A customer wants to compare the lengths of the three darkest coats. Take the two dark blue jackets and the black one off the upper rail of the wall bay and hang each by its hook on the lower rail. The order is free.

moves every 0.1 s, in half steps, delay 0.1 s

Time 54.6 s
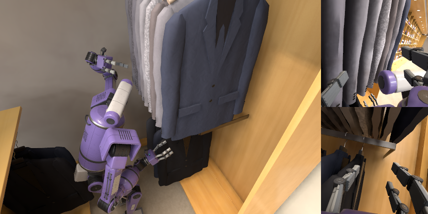C541 R505789471586467539541500409078e409793376 L437648523588507453459458419128e392711603

R582472417490492521500e488472466
R567472428492494518500e478482487
R545478447494496513500e471498513
R532484459495498510500e471506526
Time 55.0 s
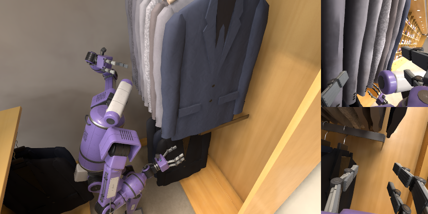C541 R523783454587483546547499412083e408787368 L437648523588507453459458419128e392710603

R527482464496500508500e501494491
R526480465496498508500e543470437
R533480456493496511500e574442398
R542470440493494515500e591404377
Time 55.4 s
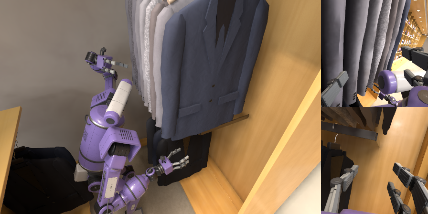C541 R529779446587490549549500413083e409784364 L437648523588507453459458419128e392710603

R546458428492494518500e596366373
R547448419488492519500e583334384
R549440412489490521500e562320409
R546432411489488521500
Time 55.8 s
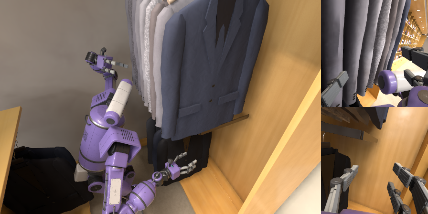C541 R541768428583508555556500417083e432745332 L437648523588507453459458419128e393711603

R542430412488490519500
R537424420488492519500
R535420427489492517500
R531414440492494514500
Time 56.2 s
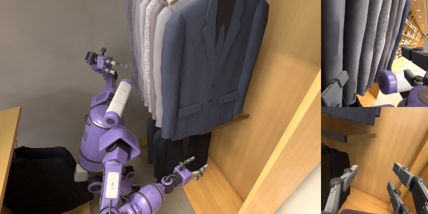C541 R549754412576524560562502421083e435717327 L437648523588507453459458419128e392711603

R528410447493496511500
R521404458493496509500e497414514
R516398469492498507500e492436514
R512394481493500505500e491460510
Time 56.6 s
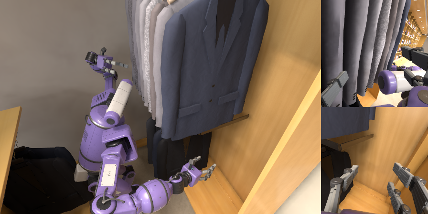C541 R555732400569536562566504425083e436690330 L437648523588507453459458419128e392710603

R509390490494502502500e493480505
R503384501496504501500e498494501
R499380509497504499500e506506498
R499378515497504499500e522516496
